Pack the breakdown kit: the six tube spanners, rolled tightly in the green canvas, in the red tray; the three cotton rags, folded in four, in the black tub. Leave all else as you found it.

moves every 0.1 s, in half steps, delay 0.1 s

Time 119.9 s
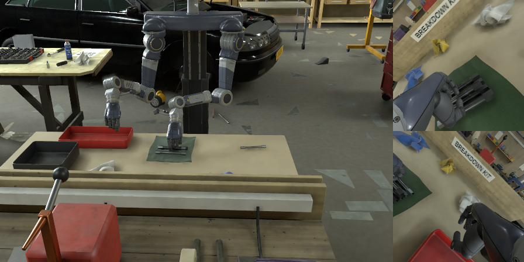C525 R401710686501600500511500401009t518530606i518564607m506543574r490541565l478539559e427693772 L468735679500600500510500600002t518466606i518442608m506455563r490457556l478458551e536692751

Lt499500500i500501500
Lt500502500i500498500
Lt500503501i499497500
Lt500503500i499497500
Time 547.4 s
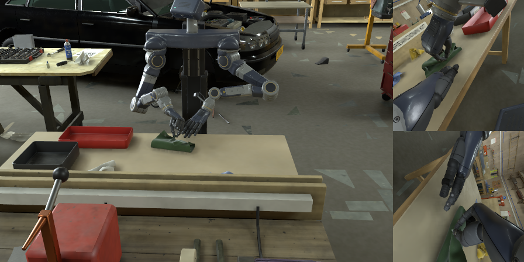C525 R472725704485585450596500471000t515540623i516554624m507545563r489543556l478542551e414718789 L496737734485599508562503579028t555396575i527357597m504350606r483355597l461377585e599682745

R499480499503500500500 L490506502494500503500e495516509
R499480499504500498500 L489508503492500503500e493518507
R497482497504500498500 L489510500492500503500
R497484494504500498500 L486510498492500503500
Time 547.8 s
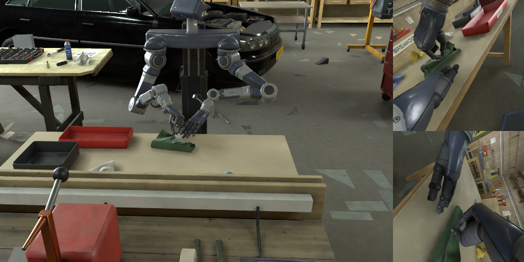C525 R471721703485587452596500471000t515540623i516554624m507545563r489543556l478542551e412716783 L494739734483599503562508578028t555396575i527357597m504350606r483355597l461377585e598686747

R498484493504500498500 L484510496492498503500
R498484493504500498500 L486512498492498503500
R497486494504500498500 L486512498492500503500
R497484494504500498500 L486510498492500503500
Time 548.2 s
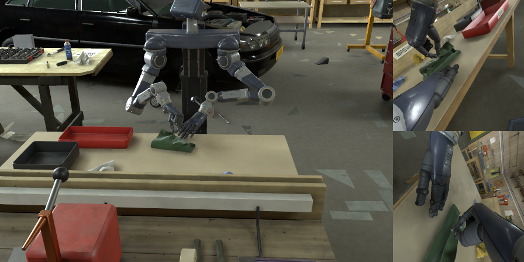C525 R471718701486588455596500471000t515540623i516554624m507545563r489543556l478542551e409713777 L491741732481598497561514578028t555396575i527357597m504350606r483355597l461377585e596691749

R497484494504500498500 L486510498492500503500
R497486492504500498500 L488510495492500503500
R497488492506500497500 L487510493493500505500
R497488492507500498500 L487510493493500505500
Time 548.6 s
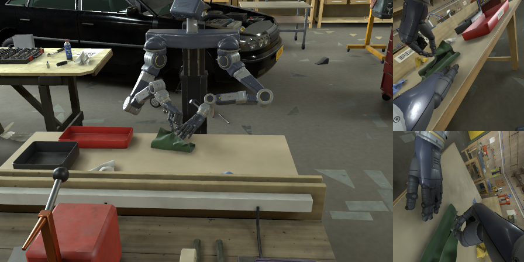C525 R470715699488590459596500471000t515540623i516554624m507545563r489543556l478542551e407711771 L487744731478597491561520577028t555396575i527357597m504350606r483355597l461377585e594695751

R497488492507500498500 L487510493492498503500
R498488490506500497500 L487508493492498503500
R497486489506500497500 L488508492492500503500
R495484490508500497500 L490506491494500503500
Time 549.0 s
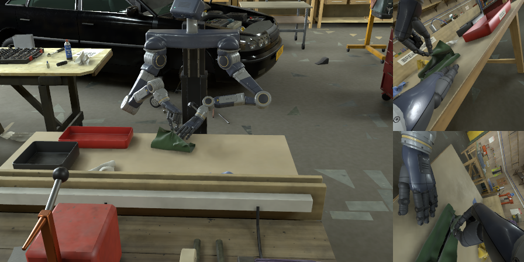C525 R470713697489592463596499471000t515540623i516554624m507545563r489543556l478542551e405707766 L485746728476596485560526576028t555396575i527357597m504350606r483355597l461377585e592698753

R497484492510500498500 L493504490
R498484493508500497500 L494502492m500497495
R498486496507500498500 L497500494m500496495
R499492499504500498500 L497500497m500496494
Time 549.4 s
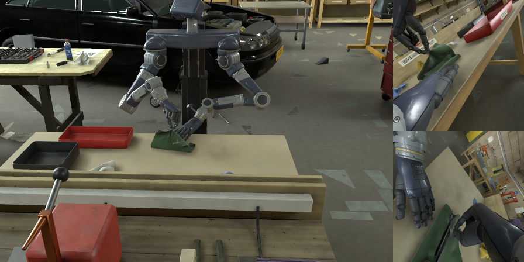C525 R469710695491595470596500471000t515540623i516554624m507545563r489543556l478542551e404704760 L483746726475596485559527576028t555396575i527357597m504349605r483355597l461377585e590699753

R500496500 Lm500500499
hold
Lm500499498
Lm500497496
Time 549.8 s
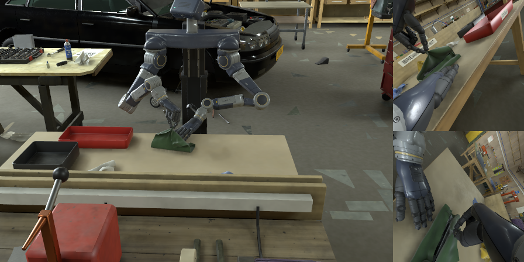C525 R469710695492595470596499471000t515540623i516554624m507545563r489543556l478542551e403704760 L483746726475596484559528576028t555396575i527357597m504350606r483355597l461377585e590699753

hold
Lm500496495
Lm500496495
Lm500496494
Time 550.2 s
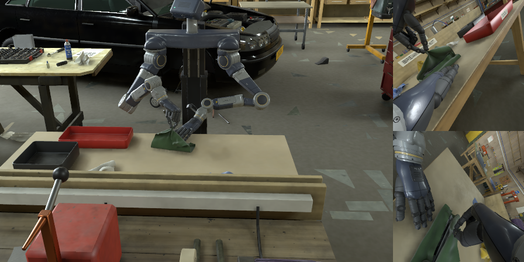C525 R469710695492595470596499471000t515540623i516554624m507545563r489543556l478542551e403704760 L483747726475596484559527576028t555396575i527357597m504349605r483355597l461377585e590699753

hold
L500500500m500498497
L500498497
L500498497m500497497
L500498497499500499500
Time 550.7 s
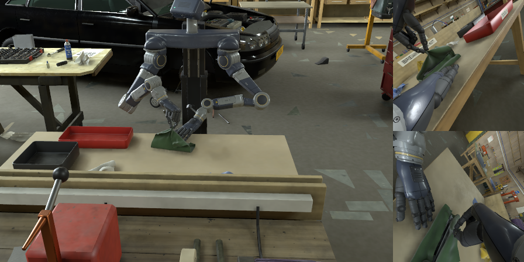C525 R469710695492595470596499471000t515540623i516554624m507545563r489543556l478542551e403704760 L483746725476596485559527576028t555396575i527357597m504349605r483355597l461377585e590699753

L500498497
L500498497m500499498
L500498497m500500499
L498498496m500501501
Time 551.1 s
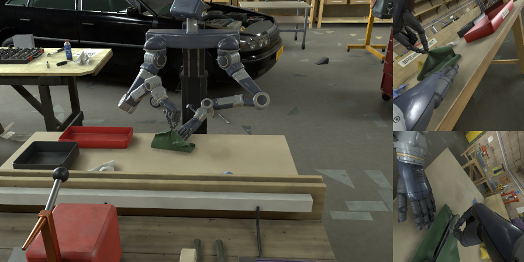C525 R469710695492595470596499471000t515540623i516554624m507545563r489543556l478542551e403704760 L483746724476596484559527576030t555396575i527357597m504346601r483355597l461377585e590699752

L498496496
hold
L499496499
L499496499
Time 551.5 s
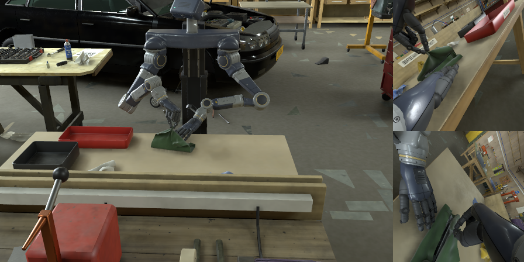C525 R469710695492595470596499471000t515540623i516554624m507545563r489543556l478542551e403704760 L482746723476596484559527576029t555396575i527357597m504347602r483355597l461377585e589699752

L500496497
L500496497
L499494499
L499494499
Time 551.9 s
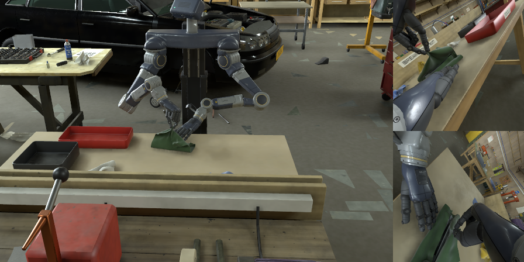C525 R469710695492595470596499471000t515540623i516554624m507545563r489543556l478542551e404704760 L482745723476596484559527576029t555396575i527357597m504347602r483355597l461377585e589699751

L499496499
L499496499
L500496497
L499496499
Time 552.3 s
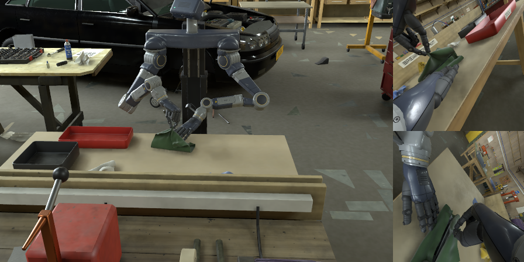C525 R469710695492595470596499471000t515540623i516554624m507545563r489543556l478542551e404704760 L482744722476596484559527576029t555396575i527357597m504347602r483355597l461377585e589698750

L500496500
hold
hold
hold
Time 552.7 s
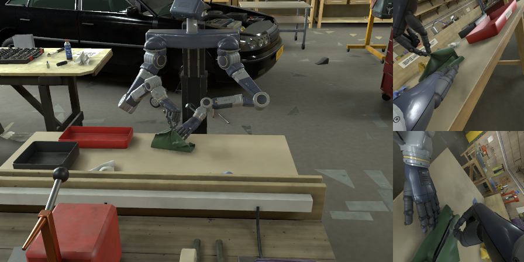C525 R469710695492595470596499471000t515540623i516554624m507545563r489543556l478542551e404704760 L482744721476596484559527576029t555396575i527357597m504347602r483355597l461377585e589698750

hold
L502498504
L502498507
L502500510499500501500
L503502514
L503504514
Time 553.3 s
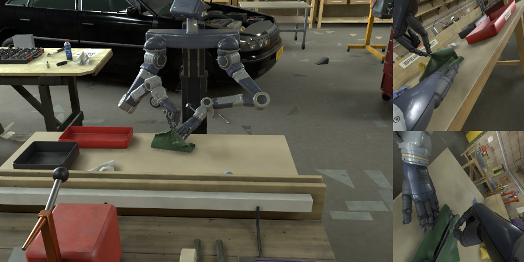C525 R469710695492595470596499471000t515540623i516554624m507545563r489543556l478542551e404704760 L482744723475596483559528576029t555396575i527357597m504347602r483355597l461377585e590699752

L503506511
L503510508
L502510504
L500508503
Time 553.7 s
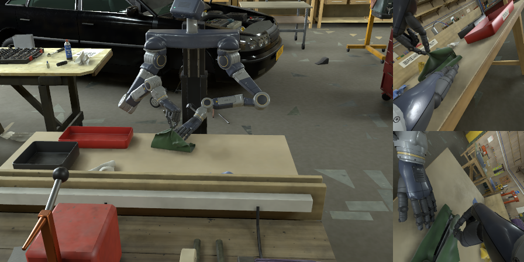C525 R469710695492595470596499471000t515540623i516554624m507545563r489543556l478542551e404704760 L483746725475596483559528575029t555396575i527357597m504347602r483355597l461377585e590699753

hold
hold
L500500500
hold
hold
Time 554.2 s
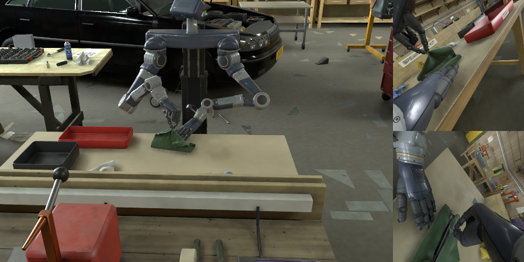C525 R469710695492595470596499471000t515540623i516554624m507545563r489543556l478542551e403704760 L483746724475596484559528576029t555396575i527357597m504347602r483355597l461377585e590700753

hold
L500498500
L500498497
L498500496
L498500496501500499500
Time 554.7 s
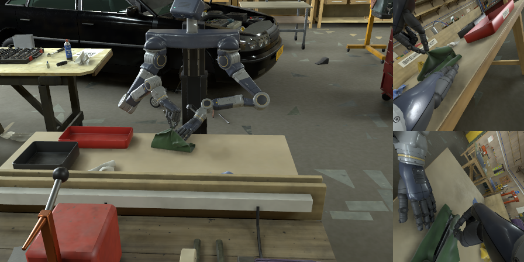C525 R469710695492595470596499471000t515540623i516554624m507545563r489543556l478542551e403704760 L482746724476596484559528576029t555396575i527357597m504347602r483355597l461377585e590699753

L498498496
L500498497
L500500497
L498498496
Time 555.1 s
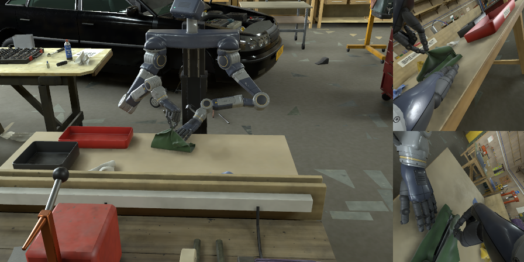C525 R469710695492595470596499471000t515540623i516554624m507545563r489543556l478542551e403704760 L482746723476596484559527576029t555396575i527357597m504347602r483355597l461377585e589699752

L498496496
L500496497
L500498497
L499496499
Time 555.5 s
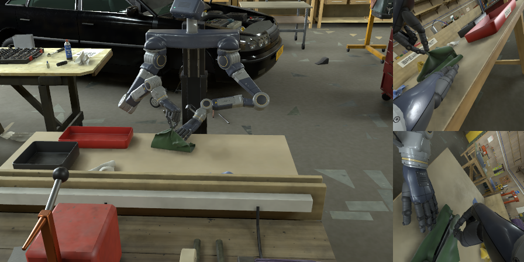C525 R469710695492595470596499471000t515540623i516554624m507545563r489543556l478542551e404704760 L482746722476596484559527576029t555396575i527357597m504347602r483355597l461377585e589699751

L499496499
L500496497
L500496497
L499494499
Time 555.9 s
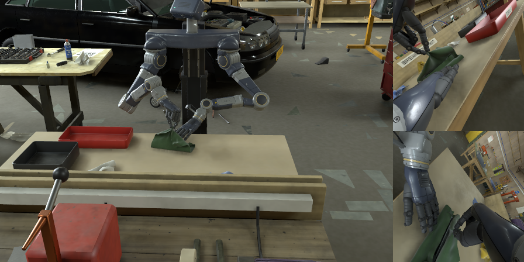C525 R469710695492595470596499471000t515540623i516554624m507545563r489543556l478542551e404704760 L482745721476596484559527576029t555396575i527357597m505347603r483355597l461377585e589699750

L499494499
L499496499
L499498499m499499499
L500498497
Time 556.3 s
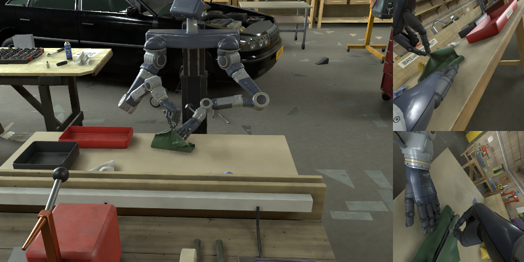C525 R469710695492595470596499471000t515540623i516554624m507545563r489543556l478542551e404704760 L481744720476596484559527576029t555396575i527357597m505347602r483355597l461377585e588699750

Lm499499499
hold
Lm500500499
hold
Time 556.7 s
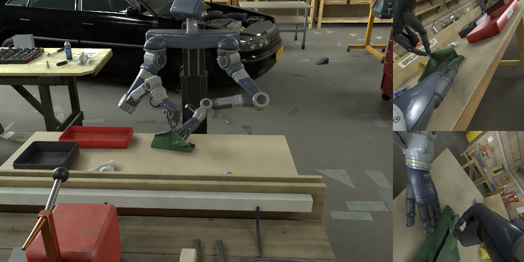C525 R469710695492595470596499471000t515540623i516554624m507545563r489543556l478542551e404704760 L481744720476596484559527576029t555396575i527357597m504346602r483355597l461377585e588698750

L500498503
hold
Lm500500501
hold
hold
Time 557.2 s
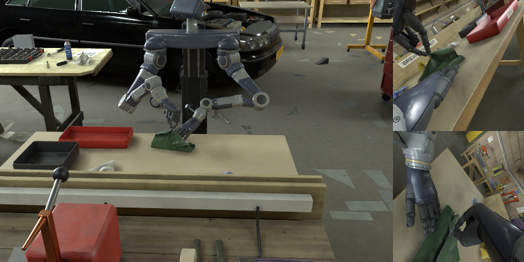C525 R469710695492595470596499471000t515540623i516554624m507545563r489543556l478542551e404704760 L481744720476596484559527576030t555396575i527357597m504346601r483355597l461377585e588698750

L502498504
L503496508501500501500
L503496511
L503498514e506494500
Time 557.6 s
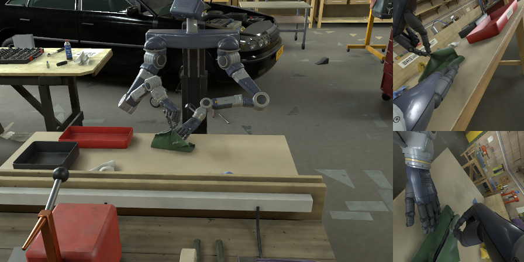C525 R469710695492595470596499471000t515540623i516554624m507545563r489543556l478542551e403704760 L481744721476596485559527576029t555396575i527357597m504346602r483355597l461377585e589698750

L503502514e504496501
L505504513e504500504
L503508511
L502510507
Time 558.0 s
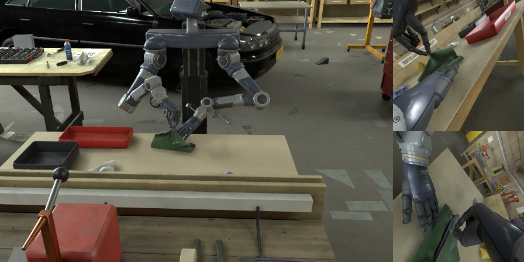C525 R469710695492595470596499471000t515540623i516554624m507545563r489543556l478542551e404704760 L482744723476596485559527576029t555396575i527357597m504346602r483355597l461377585e590698751

L499510501
L499508499
L500504497
L500500497
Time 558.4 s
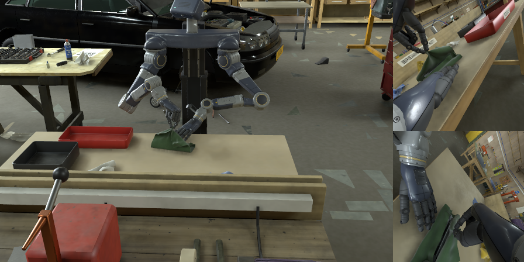C525 R469710695492595470596499471000t515540623i516554624m507545563r489543556l478542551e404703760 L482746723476596485559527576029t555396575i527357597m504346602r483355597l461377585e589699751

hold
hold
R501496501
R500494500501500501500
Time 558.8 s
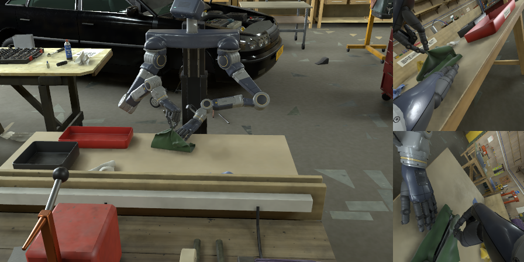C525 R469709695492595470596499471000t515540623i516554624m507545563r489543556l478542551e404703760 L482746723476596485559527576029t555396575i527357597m504346602r483355597l461377585e589699751

R500494500503500500500
R500494500
R499494501503500500500
R499492501
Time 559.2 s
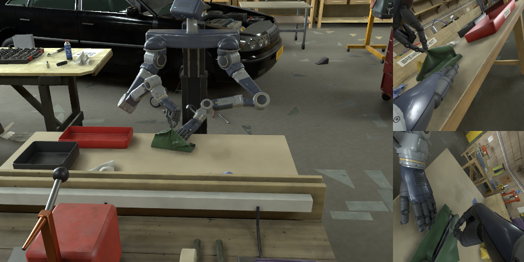C525 R469708695492596472596500471000t515540623i516554624m507545563r489543556l478542551e403702758 L482746723476596485559527576029t555396575i527357597m504346602r483355597l461377585e589699751

R500492500503500500500
R500492500
R500492500501500499500
R500492500501500499500
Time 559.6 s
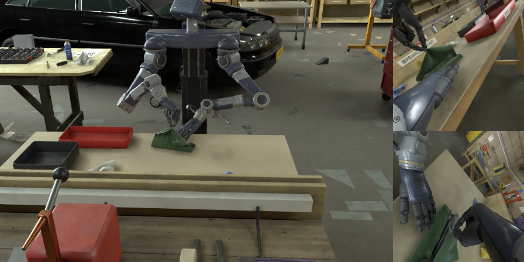C525 R469707694492596474596500471000t515540623i516554624m507545563r489543556l478542551e403701757 L482746723476596485559527576029t555396575i527357597m504346602r483355597l461377585e589699751

R500492500503500500500
R500492500
R500492500503502500500
R500494500
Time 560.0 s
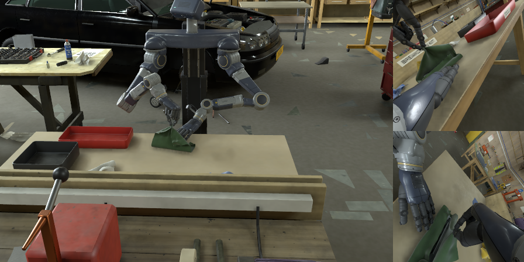C525 R469706694492597476595500470000t515540623i516554624m507545563r489543556l478542551e403700755 L482746723476596485559527576029t555396575i527357597m504346602r483355597l461377585e589699751

R501494501501500499500
R501492501
hold
R499496501503500500500
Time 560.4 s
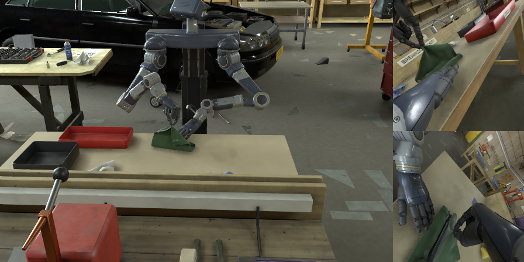C525 R469705694493597477596500470000t515540623i516554624m507545563r489543556l478542551e403699754 L482746723476596485559527576029t555396575i527357597m504346602r483355597l461377585e589699751

hold
R500498503500500500500
hold
hold
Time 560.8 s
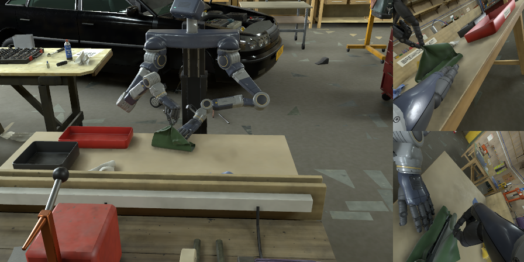C525 R469705694493597478596500470000t515540623i516554624m507545563r489543556l478542551e403699754 L482746723476596485559527576029t555396575i527357597m504346602r483355597l461377585e589699751

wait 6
R501496501 L500498500499500501500
R501494501
R500494503 L500500500
R500494503 L500500500
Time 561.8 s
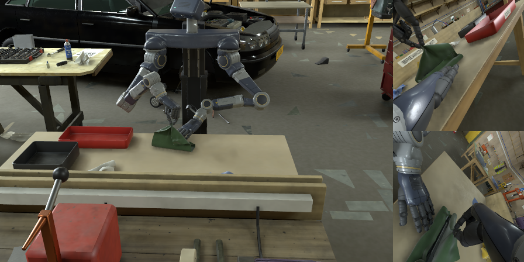C525 R469704694493597478596500470000t515540623i516554624m507545563r489543556l478542551e403698754 L482746722475596484559528576029t555396575i527357597m504347602r483355597l461377585e589699752

R500494503 L500498500
R500492503 L499498499
L499498499499502499500m500500499
R501494501501500499500
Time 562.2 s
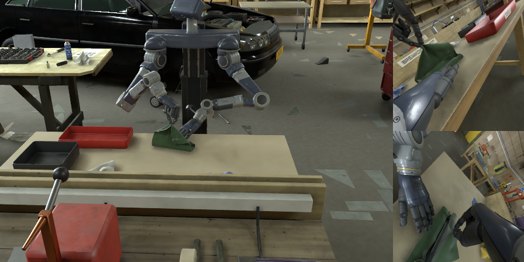C525 R468703694493597477595500470000t515540623i516554624m507545563r489543556l478542551e402698753 L482746722475596484560528575029t555396575i527357597m504347603r483355597l461377585e589699751

R503494503 L501498499
R502494504 L500498497
R500494503
hold
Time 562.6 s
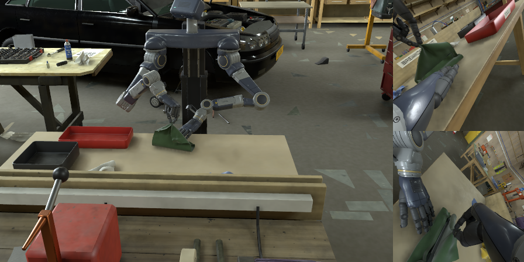C525 R469702694493597478595500470000t515540623i516554624m507545563r489543556l478542551e402697753 L482746721475596484560528575029t555396575i527357597m505347602r483355598l461377585e589698751

hold
hold
Lr499500499
Lm499499500
